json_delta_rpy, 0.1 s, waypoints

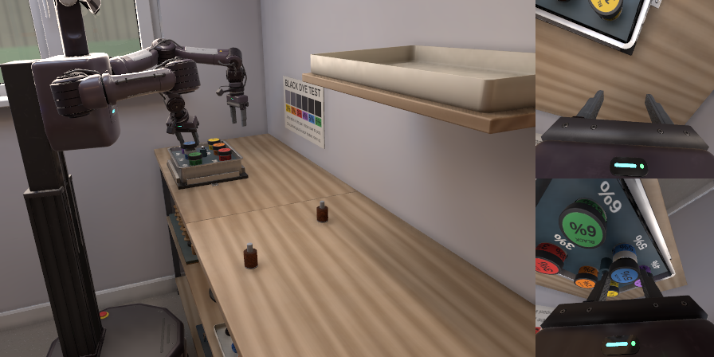R 362 249 133, 18 46 -87, -93 36 0, 53. L 584 458 147, 0 0 -100, -41 91 0, 75. Base. Camera 385 -1538 587, 15 93 -33, 98 -17 -6

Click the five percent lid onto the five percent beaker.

{"right": {"position": {"x": -0.4, "y": 2.4, "z": -23.5}, "grip": 0.39}, "left": {"position": {"x": -0.1, "y": -0.1, "z": 0.0}, "rotation": {"roll": 0.6, "pitch": -0.3, "yaw": -0.3}}, "base": {"forward": 0.1, "left": 0.1, "turn_left": 0.0}}
